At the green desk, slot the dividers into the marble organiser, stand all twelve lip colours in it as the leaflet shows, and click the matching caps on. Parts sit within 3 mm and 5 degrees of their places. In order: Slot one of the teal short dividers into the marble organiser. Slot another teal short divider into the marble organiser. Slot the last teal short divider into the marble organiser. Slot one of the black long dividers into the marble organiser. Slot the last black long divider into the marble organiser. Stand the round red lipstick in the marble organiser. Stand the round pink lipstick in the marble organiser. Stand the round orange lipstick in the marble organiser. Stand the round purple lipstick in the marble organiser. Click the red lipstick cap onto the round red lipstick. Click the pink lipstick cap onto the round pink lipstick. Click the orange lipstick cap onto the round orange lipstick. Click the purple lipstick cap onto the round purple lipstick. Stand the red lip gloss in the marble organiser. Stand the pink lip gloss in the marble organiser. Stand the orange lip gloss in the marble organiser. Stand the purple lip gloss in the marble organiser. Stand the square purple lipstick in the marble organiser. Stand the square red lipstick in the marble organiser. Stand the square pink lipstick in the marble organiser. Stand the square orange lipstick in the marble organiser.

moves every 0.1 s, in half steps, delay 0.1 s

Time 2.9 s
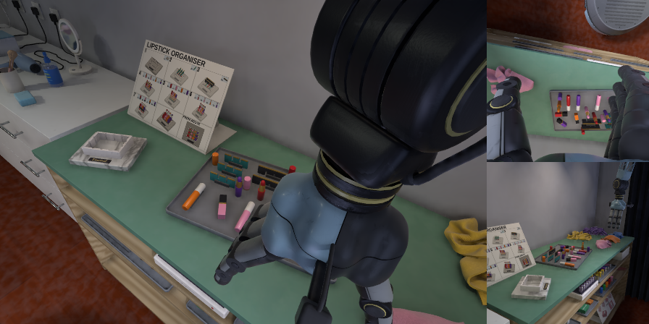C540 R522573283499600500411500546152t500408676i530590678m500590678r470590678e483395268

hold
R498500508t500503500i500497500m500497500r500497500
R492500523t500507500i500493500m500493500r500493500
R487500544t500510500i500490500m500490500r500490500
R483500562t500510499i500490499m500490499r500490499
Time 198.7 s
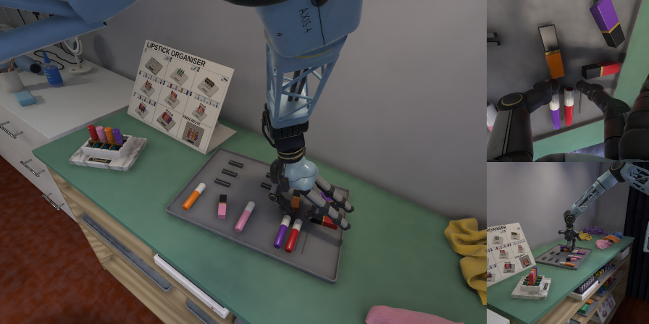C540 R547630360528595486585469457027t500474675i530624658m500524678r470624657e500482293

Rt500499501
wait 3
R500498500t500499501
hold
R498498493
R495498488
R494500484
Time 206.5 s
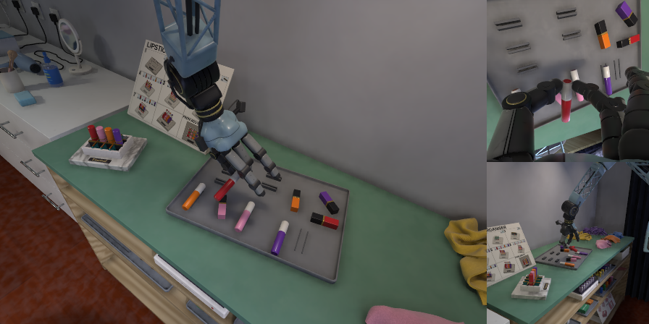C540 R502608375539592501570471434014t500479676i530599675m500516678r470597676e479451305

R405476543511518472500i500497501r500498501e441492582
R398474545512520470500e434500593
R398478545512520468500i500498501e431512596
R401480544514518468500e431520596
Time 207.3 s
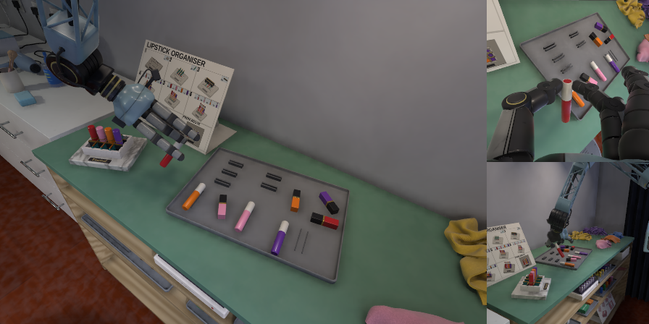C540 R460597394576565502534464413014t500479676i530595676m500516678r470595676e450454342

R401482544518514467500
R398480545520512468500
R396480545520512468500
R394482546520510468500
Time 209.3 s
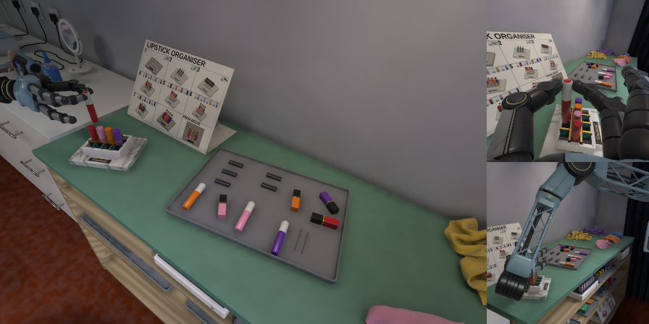C540 R385592428600500502502500400014t500479676i530595676m500516678r470595676e362496379

R500548498e458530496
R500542498e464526495
R500532500e472518495
R500526500e478516497
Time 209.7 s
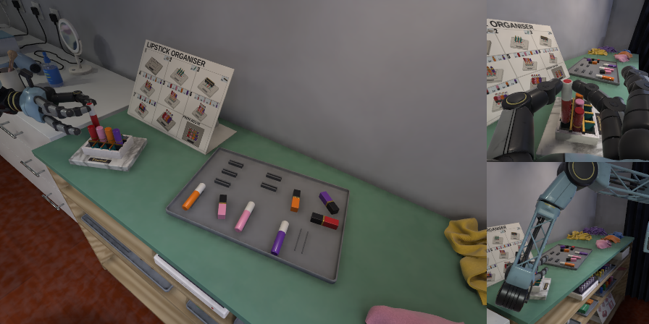C540 R385601428600501501501500400014t500479676i530595676m500516678r470595676e354502378

R500526500e478518497
R500530498e473518493
R500532500e465524491
R500528500e473522493
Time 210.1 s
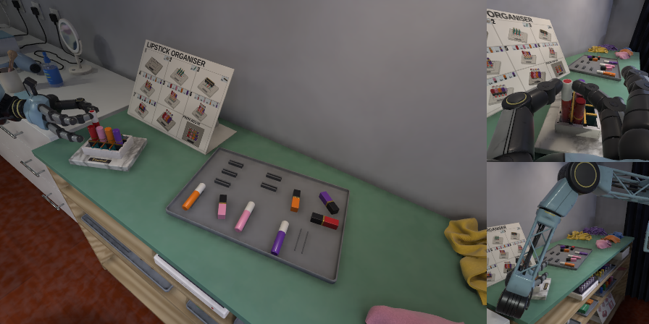C540 R385607428600501501501500400014t500479676i530595676m500516678r470595676e348506377

R498524500e488522499
R500514500e501512502
hold
hold
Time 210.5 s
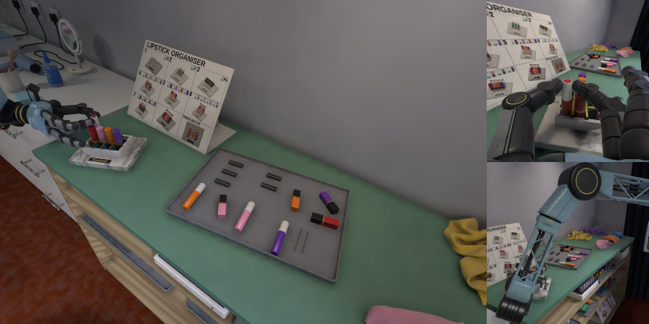C540 R385611428600501501501500400014t500479676i530595676m500516678r470595676e345511377

R500502498
R500500500
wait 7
Rt500511496m500484494
Rt500505498m500492497
Rt500499500m500499500
Rm500501500
hold
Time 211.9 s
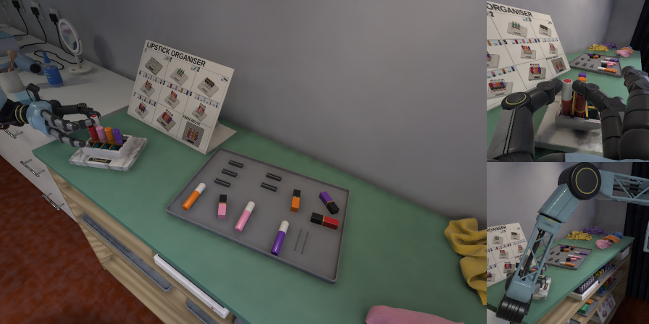C540 R385611428600501501501500400016t500478676i530595676m500517678r470595676e345510377

Rt500499500m500501500
Rt500498500m500501500
Rt500495500i500504498m500505500r500504498
Ri500516491m500505500r500516491
Rt500498500i500519489r500517491
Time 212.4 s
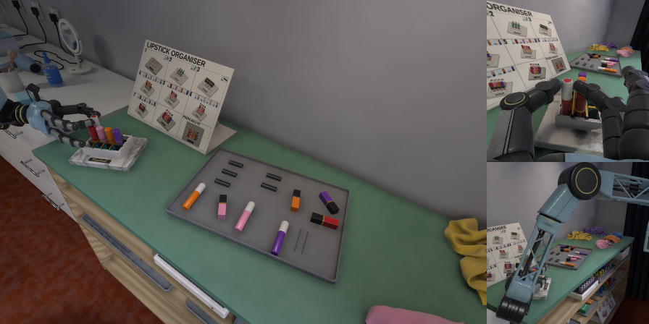C540 R385612428600501501501500400021t500476676i530595676m500520678r470596676e345510377

Ri500519488r500516490
R500488500i500515489m500501500r500515489e491490496
R502472499i500510492r500512491e487474493
R519462488497500505500i500506495r500508493e503448495
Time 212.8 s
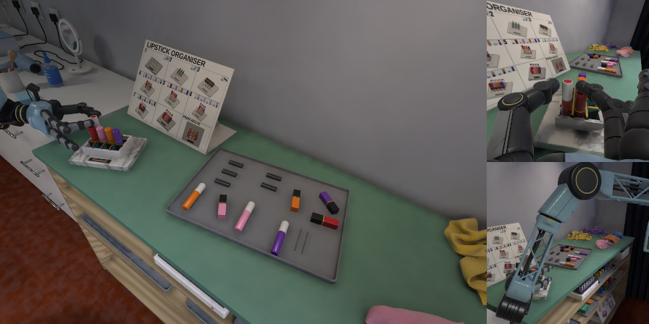C540 R385611428600501501501500400027t500474676i530618663m500524678r470616664e344510376

R549462475491500512500i500504497r500503497e533420498
R581472464485498519500r500502498
R597488456482498524500r500503497
R605500451478498530500r500503497
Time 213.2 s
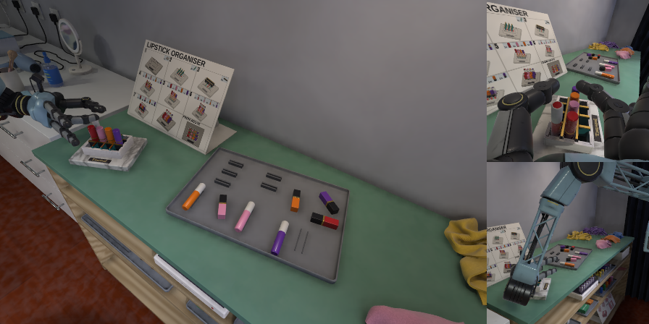C540 R395604424600509502503494400027t500474676i530625657m500524678r470620661e350494376

R605506451476498531500r500505496
R605508451473496535500r500503497
R604508453473492537500
R604508453474490537500r500505496
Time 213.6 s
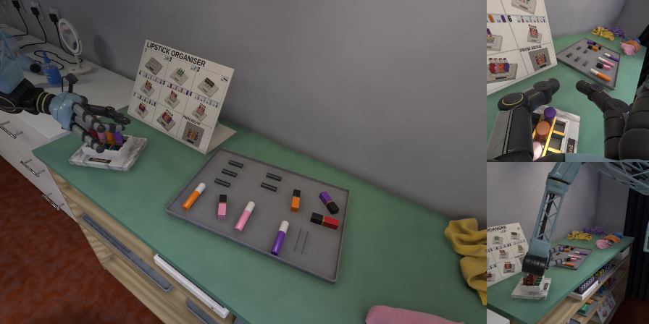C540 R418605413595532502509477403027t500474676i530624658m500524678r470621660e371475374

R602510453474488539500r500505496
R599512456474486539500
R597512456474486539500r500503497
R595512457476484537500
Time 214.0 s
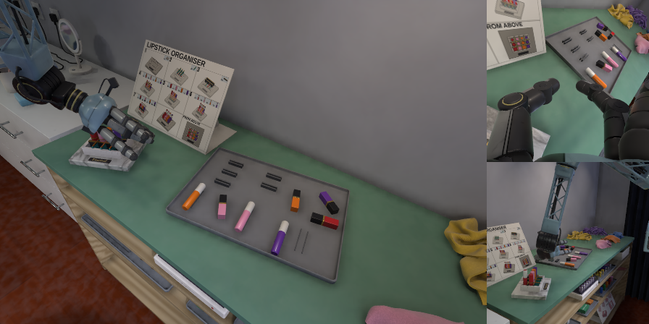C540 R439608403582557502527464411027t500474676i530624658m500524678r470623658e396459367

R594510459480482538500
R592510461481482536500
R588512460483482535500
R585514463486482534500
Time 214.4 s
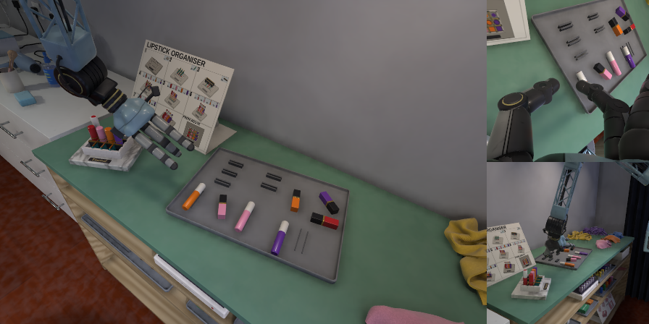C540 R459611394564577500548460422027t500474676i530624658m500524678r470625657e419449355

R581512464488482532500
R576512467489482528500
R571510470491484527500
R565510471492486525500
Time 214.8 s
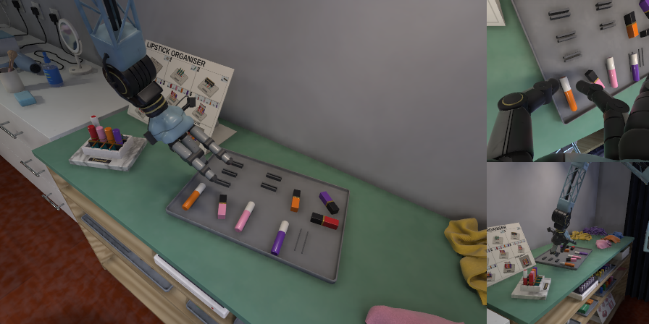C540 R476615386545589499567466434027t500474676i530624658m500524678r470625657e439446343

R561512472495488521500
R556512475495488519500
R556512475495488519500
R558512473498488518500
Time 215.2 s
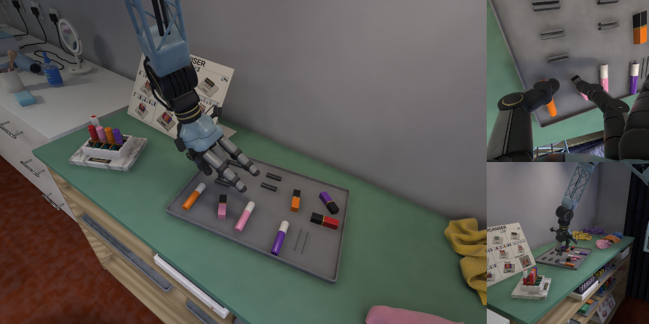C540 R489617380530595498578475443027t500474676i530624658m500524678r470625657e458448330

R561514472498488518500
R561516470498486518500
R567518469498486518500
R575522465497488520500
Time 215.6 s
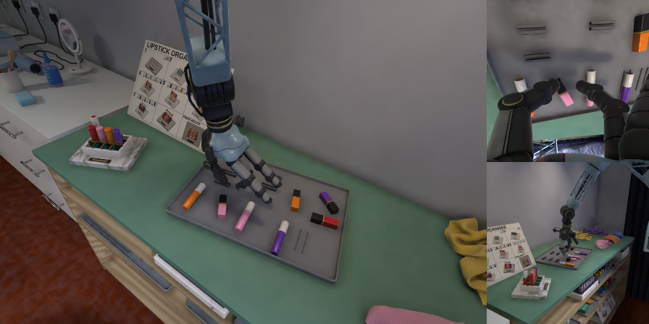C540 R502620374517599498586484452027t500474676i530624658m500524678r470625657e476455314

R563526470498490516500
R542526479502492511500
R518516492501496506500
R507506498
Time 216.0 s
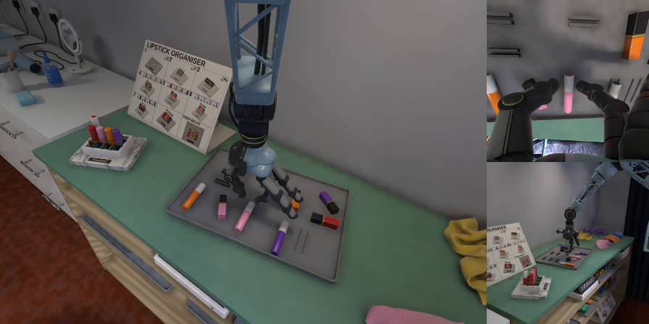C540 R515626368505600498591494459027t500474676i530624658m500524678r470625657e491467300

hold
hold
hold
R500502498
R500508498500498498500
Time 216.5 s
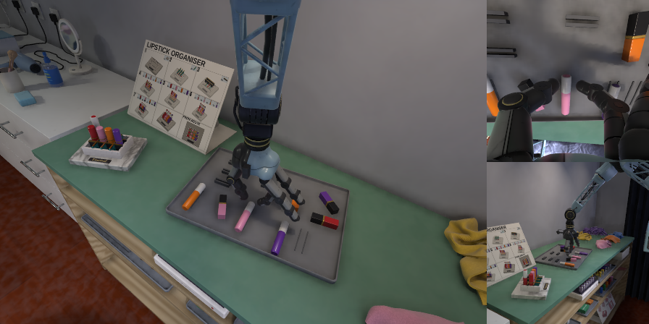C540 R516627368504600497591495459027t500474676i530624658m500524678r470625657e492468299

R498510500
R498510501
R500512500
R500512500
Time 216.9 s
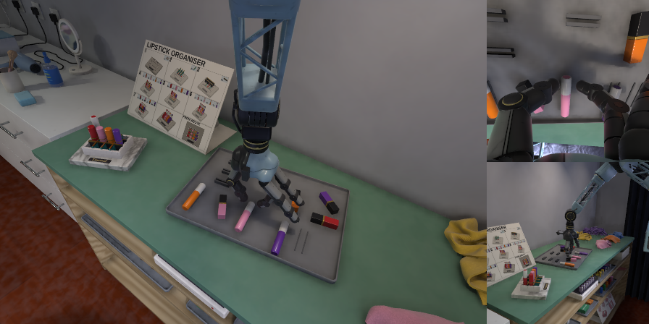C540 R516628367505600498592494460027t500474676i530624658m500524678r470625657e493469299

R500512500
R500510500
R500510500
R500510500
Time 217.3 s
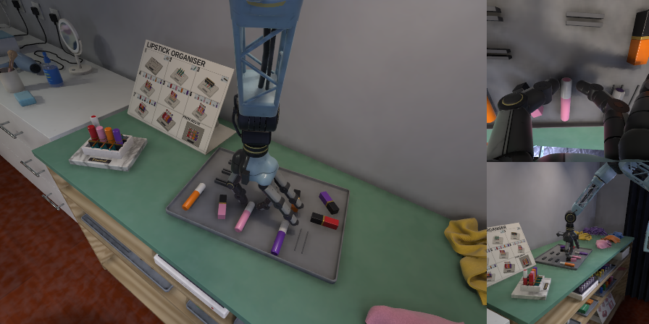C540 R516631367505600498591494460027t500474676i530624658m500524678r470625657e493471300

R500508500e498502510
R500500500t500499500e500500500
Re501500496
hold
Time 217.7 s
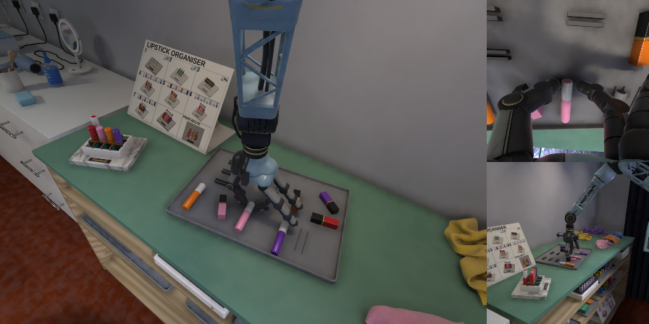C540 R516632368505600498592495460026t500475676i530624658m500524678r470625657e493471300

hold
hold
hold
Rt500502501m500497500
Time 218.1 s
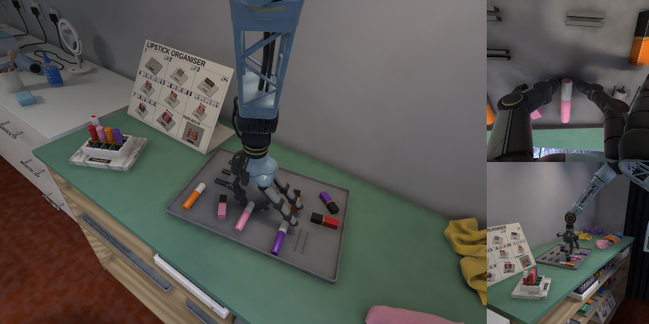C540 R516632367505600498591494460027t500474676i530624658m500524678r470625657e493471300

Rt500504501m500495500
Rt500504500m500495500
Rt500506500m500495500
Rt500506500m500495500
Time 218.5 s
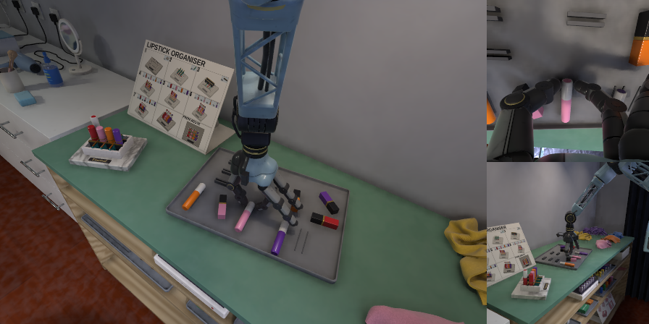C540 R516632367505600498592494460020t500476676i530624658m500519678r470625657e493471300

Rt500506500m500495500
Rt500502499m500497499
Rt500506497i500499501m500490496r500496503
Rt500510496i500495504m500484493r500493506
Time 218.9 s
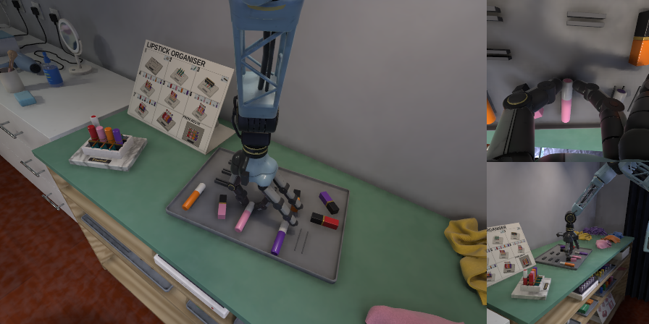C540 R516632367505600498592494460015t500479677i530624658m500517679r470625657e493471300

R500500500t500512495i500491507m500482492r500493506
R500494500t500512495i500492507r500492506
R498478501i500492506r500492506
R486460507501504496500i500492505r500492506
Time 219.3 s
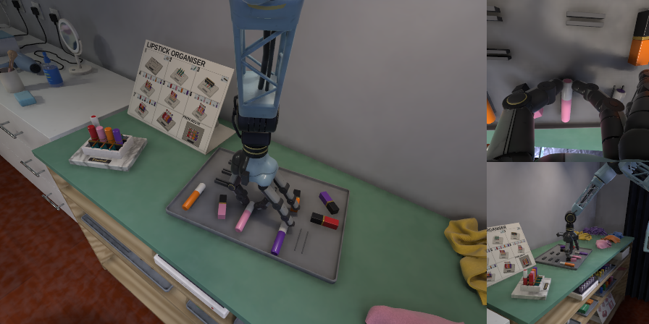C540 R516631367505600498591494460013t500480675i530615665m500516678r470615664e493471300

R458450519501510488500t500511496i500492505m500482493r500492505
R435450529500512482500i500492505r500492505
R429456536501514480500i500492505r500492505
R432464533501516480500i500493504r500492505e416444574
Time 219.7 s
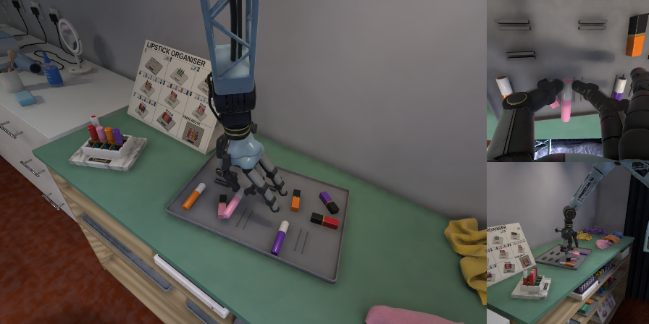C540 R506621372515599498587486454013t500481675i530605671m500516678r470606671e483459307

R435468529501516480500m500482492r500493504
R435472529503514480500
R437474532503514478500i500497501
R439476530503514478500
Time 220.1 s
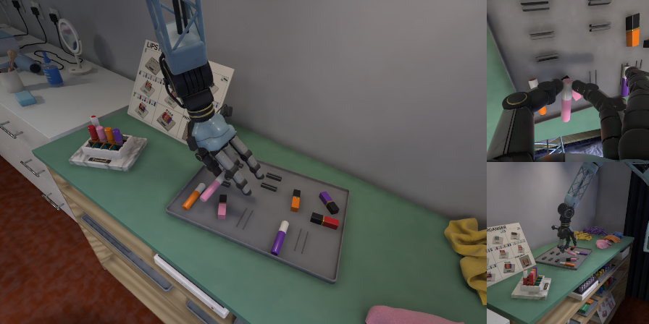C540 R492614379529596498578475443013t500481675i530600674m500516678r470599675e465448322

R437476530506516477500
R435476529506518475500i500497501r500498500
R431478530506518475500
R428476534509518471500r500498501
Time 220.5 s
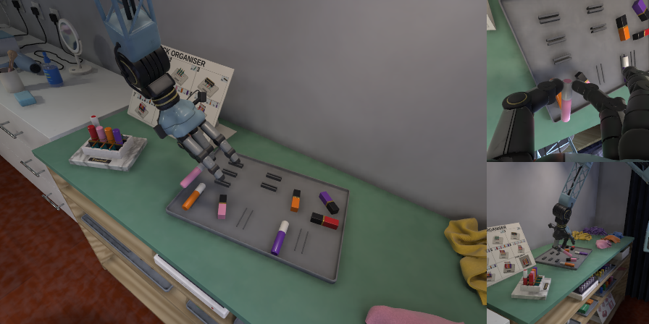C540 R479609385545589497565465433013t500481675i530596676m500516678r470597676e446443336

R421474536512520468500
R417472537514520466500
R414474539515520465500
R414474541517520463500
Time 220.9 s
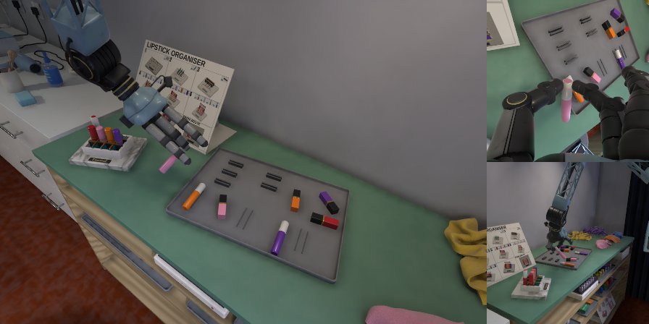C540 R462602393564576498545459421013t500481675i530595676m500516678r470596676e426443347

R409476542520520462500
R407474543522520462500
R405474543522518460500
R405474545522516460500
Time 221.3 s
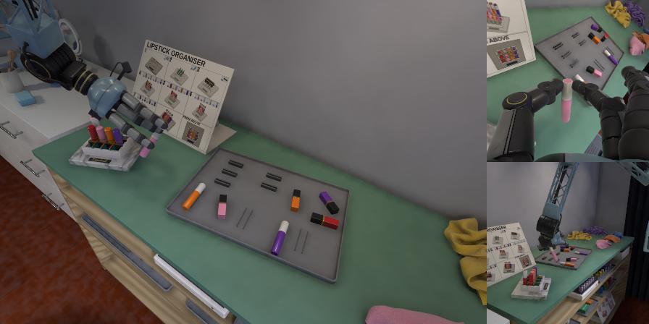C540 R443596403583556497522464409013t500481675i530595676m500516678r470595676e405450359

R403476544524514461500
R403476544526512461500
R403476544524508461500
R400476546524506463500
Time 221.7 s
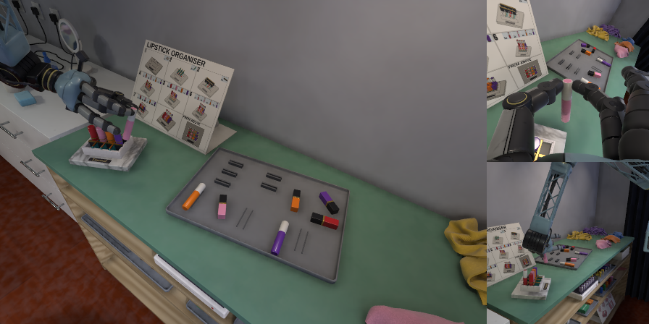C540 R422590412595532497504478403013t500481675i530595676m500516678r470595676e382462369

R400478548523506466500
R404480547522504470500
R413484543517502473500
R428492534513502481500
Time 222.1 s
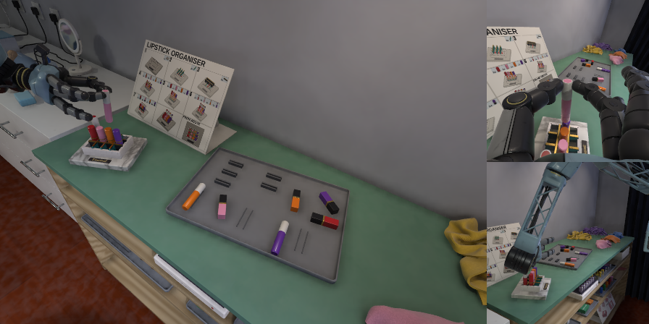C540 R401584423600509497497495400013t500481675i530595676m500516678r470595676e362476373

R451504523507500487500e436546499
R474508512504500491500e444530492
Re470516495
hold
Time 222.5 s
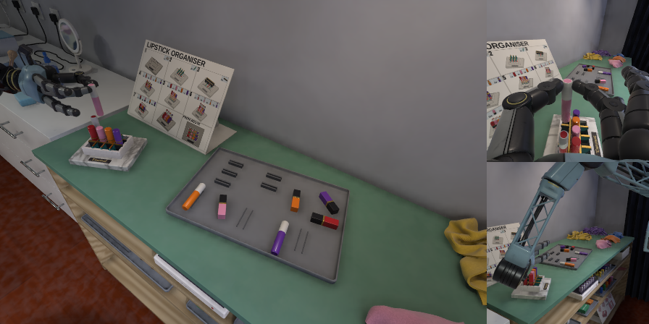C540 R391584427600501496496501400013t500481675i530595676m500516678r470595676e349486373

hold
hold
R502512500500498502500
R506526501
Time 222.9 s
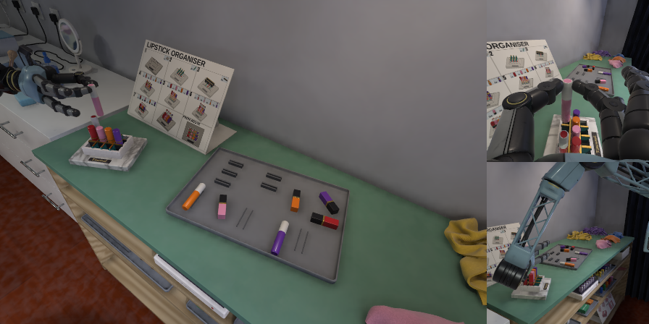C540 R391584427600501497497501400013t500481675i530595676m500516678r470595676e348486372

R506542501500500502500
R502552500
R500556500
R500550500
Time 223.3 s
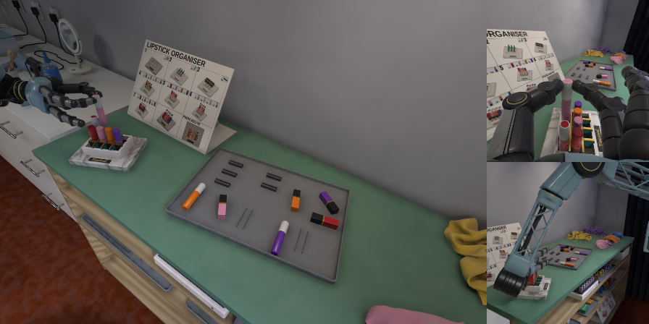C540 R392594428600502497497500400013t500481675i530595676m500516678r470595676e348493374

R500540500
R502530499
R502524499
R500524500
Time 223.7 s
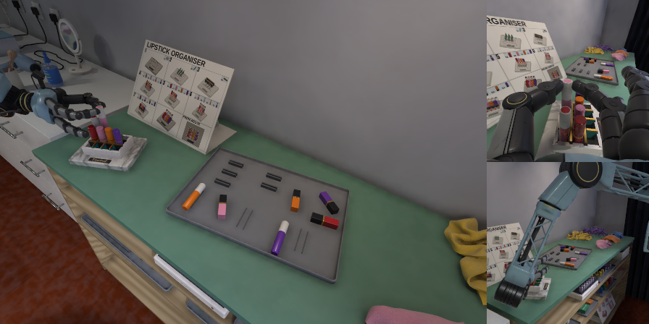C540 R392602428600502497497500400013t500481675i530595676m500516678r470595676e347501376

R500528500
R500530500
R500530500
R500524500
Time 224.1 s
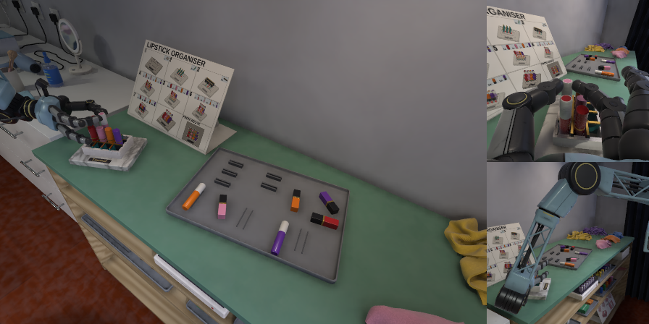C540 R392609428600502497497500400013t500481675i530595676m500516678r470595676e347506377

R500512498
hold
hold
R500500500
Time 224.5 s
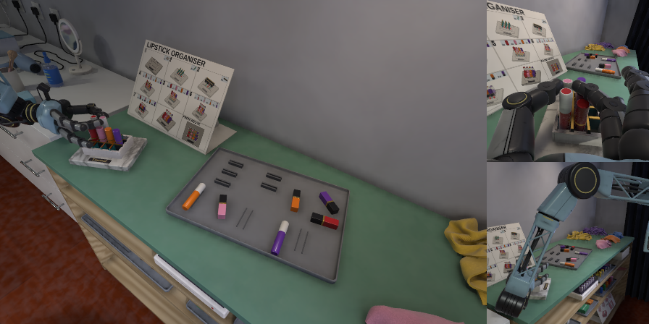C540 R392611428600502497497500400013t500481675i530595676m500516678r470595676e347509377

Rt500508498m500486494
Rt500503499m500495498
Rt500499500m500501500
hold
Rt500499500
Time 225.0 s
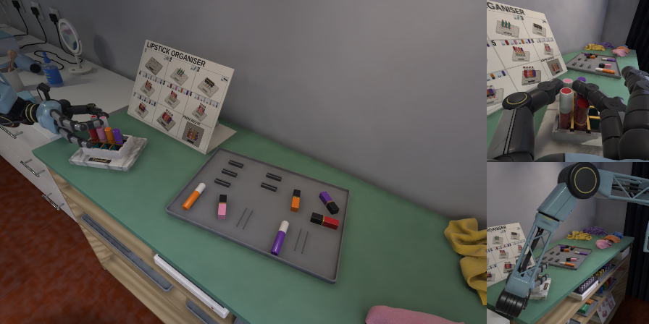C540 R392611428600502497497500400015t500480676i530595676m500517678r470595676e347509377

Rt500499500m500501500
Rt500497500m500503500
Rt500494500i500510495m500507500r500510495
Rt500495500i500519489m500505500r500517490
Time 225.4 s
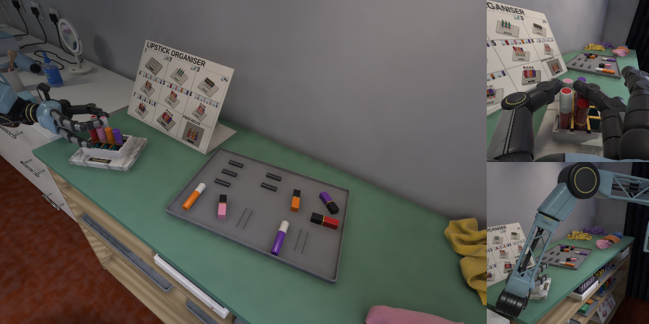C540 R392611428600502497497500400018t500478676i530595676m500519678r470595676e347509377

Rt500497500i500520488r500517490
R502496500i500518488r500515489
R502482500i500511492r500513490
R507466496499500504500i500508494r500510492
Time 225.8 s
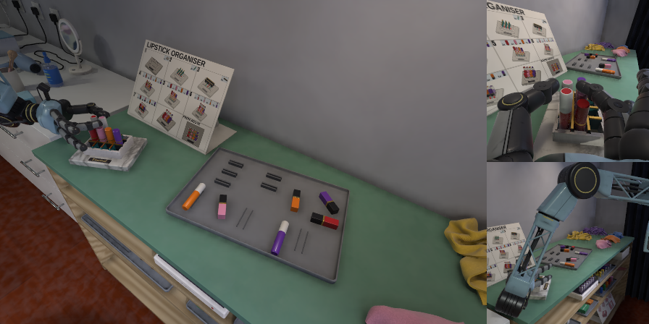C540 R392611428600502497497500400027t500474676i530616664m500524678r470614666e347509377

R533460481490502514500
R566464467479502526500i500503497r500503497
R587480457473500537500i500501499
R591494454469498544500
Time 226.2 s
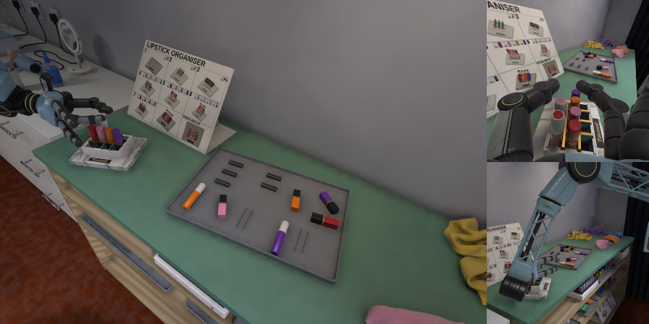C540 R399604424599511496497492400027t500474676i530624658m500524678r470623658e354494377

R589502456468496548500
R586504459468494548500
R582506460468490548500
R577508461470488548500e605416460
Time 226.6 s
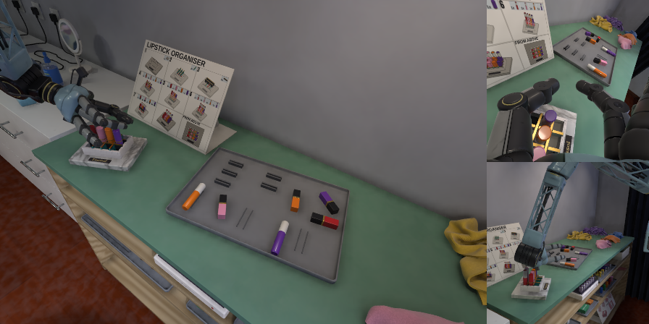C540 R419604414591542494508469405027t500474676i530625657m500524678r470624657e379471373

R575506465472488547500e597426456
R568506467475486545500
R565510469477486544500
R563508470480486540500
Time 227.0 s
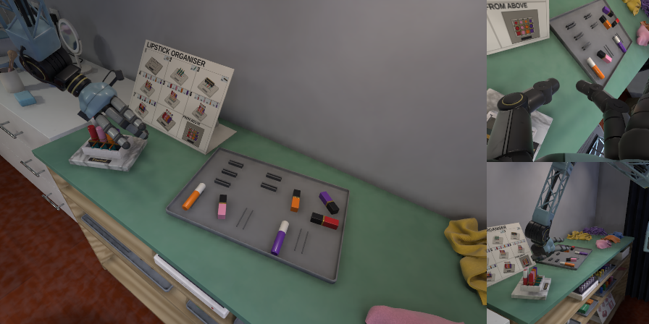C540 R434607406573568490530456416027t500474676i530625657m500524678r470624657e401456364

R560508474482484539500
R558510475485484537500
R558510475487484536500
R556512475487484536500
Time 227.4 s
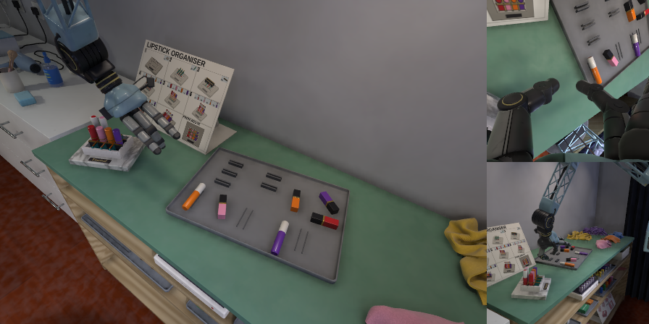C540 R446609400552584487553456427027t500473676i530625657m500524678r470624657e424450354

R556512475489484534500
R556514475491486535500
R554516472492486533500
R556518473492484533500
